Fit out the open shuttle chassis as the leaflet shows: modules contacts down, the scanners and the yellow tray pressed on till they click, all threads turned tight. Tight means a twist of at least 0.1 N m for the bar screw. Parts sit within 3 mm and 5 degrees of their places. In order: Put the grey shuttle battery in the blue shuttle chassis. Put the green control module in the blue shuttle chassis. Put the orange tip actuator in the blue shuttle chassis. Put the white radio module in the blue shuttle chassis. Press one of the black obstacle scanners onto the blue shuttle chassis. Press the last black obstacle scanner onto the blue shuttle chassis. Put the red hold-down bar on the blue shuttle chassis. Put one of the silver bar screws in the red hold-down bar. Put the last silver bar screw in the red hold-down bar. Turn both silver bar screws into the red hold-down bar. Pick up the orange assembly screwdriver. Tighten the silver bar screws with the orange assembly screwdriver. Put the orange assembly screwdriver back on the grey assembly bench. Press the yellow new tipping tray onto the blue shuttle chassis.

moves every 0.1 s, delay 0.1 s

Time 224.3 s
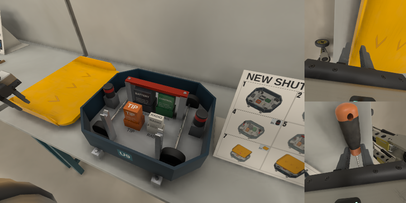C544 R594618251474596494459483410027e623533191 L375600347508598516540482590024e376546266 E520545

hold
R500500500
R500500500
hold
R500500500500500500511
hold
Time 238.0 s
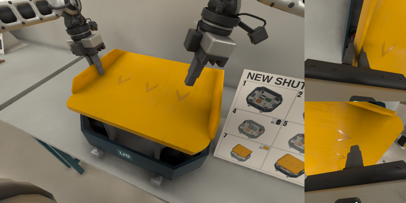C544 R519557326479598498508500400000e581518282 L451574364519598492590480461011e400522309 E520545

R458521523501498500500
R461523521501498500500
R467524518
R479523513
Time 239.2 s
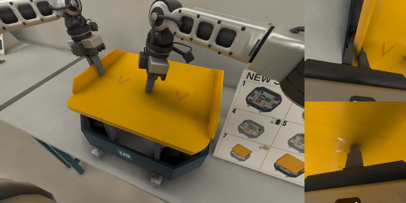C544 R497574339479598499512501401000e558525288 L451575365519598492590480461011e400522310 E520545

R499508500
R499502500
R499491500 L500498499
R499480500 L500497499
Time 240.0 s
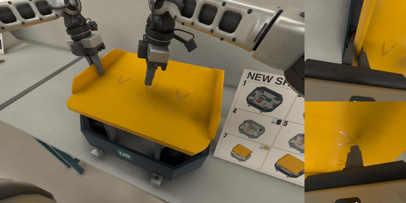C545 R497567339480598498512500401000e557521287 L451574364519598492590480461011e400522309 E520545

L500495499
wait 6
L500497499498500495500
hold
R500500499
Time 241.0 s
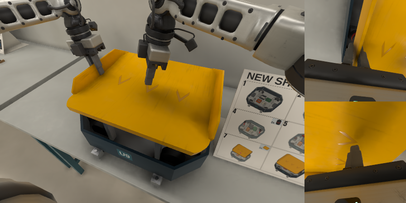C544 R497567339480598498512500401000e557521288 L451575364519598492590479461011e400522309 E520545

hold
L500499499500500501517
hold
hold
hold
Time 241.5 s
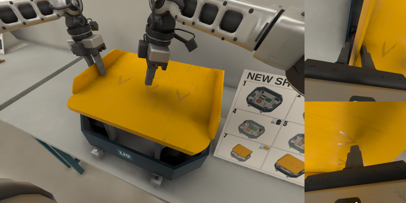C544 R497567339480598498512500401000e557521288 L451574364517598492590481461028e400522309 E520545

R502499499500500500540 L500498501500500500500
R509495496500500500540 L498490501501500503500
R520490493500500500540 L498481501
R534485488500500500540 L497473501
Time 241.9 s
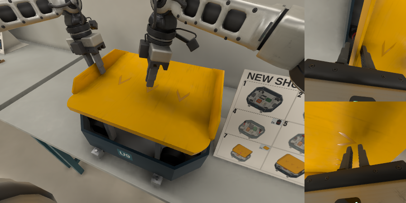C544 R500565337480598498512500401040e563520287 L451571364515599493590483461028e401520309 E520545

R543481484500500500540 L493469503
R548480482 L488466505
R549481482 L480465508
R549483482499500500500 L471467511
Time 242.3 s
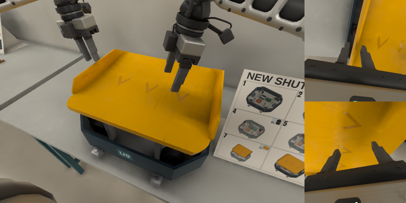C544 R516558331480598499511501401080e578517283 L448559366516599493591483461028e401518309 E520545

R550485482 L466472512500500500540
R551487481 L466479512500500500540
R551490481 L472485510500501501537
R551493481 L481491507
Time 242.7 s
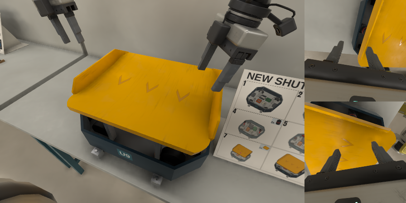C544 R541551322479598498511501401080e600516269 L432546371516598493590482461080e403513310 E520545

R552495481 L489496504500500500500
R552497481 L495499502
R552500481
R551502481
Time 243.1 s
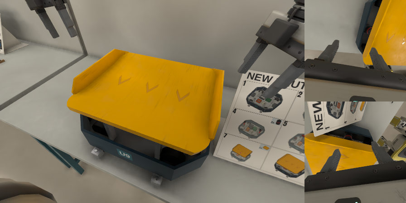C544 R564549314479598498511501401080e614518255 L428544373516598493590482460080e404513310 E520545

R549504482
R546505483 L500500500
R539504486
R526503491
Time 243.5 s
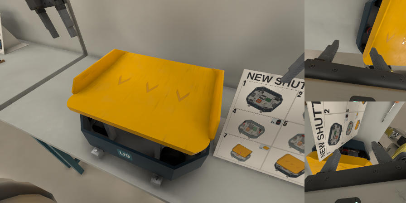C544 R585551305479598498511500401080e621521242 L428544373516598493590483460080e404513310 E520545

R514502495
R506501498
hold
hold
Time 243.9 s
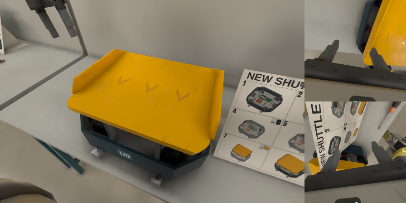C544 R591551303480598498511500401080e622522239 L428544373516598493590483461080e404513310 E520545

hold
hold
hold
R500500501 L499500500
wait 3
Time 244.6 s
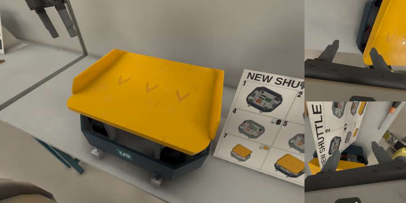C544 R591551304480598498511500401080e622522240 L428544373516598493590483461080e404513310 E520545

hold
hold
hold
hold
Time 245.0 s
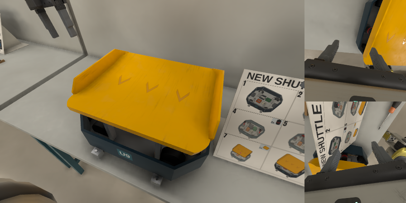C544 R591551304480598498511500401080e622522240 L428544373516598493590483461080e404513310 E520545

hold
hold
hold
hold
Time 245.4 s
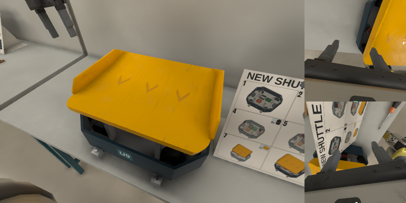C544 R590551304480598498511500401080e622522240 L428544373516598493590483461080e404513310 E520545

done
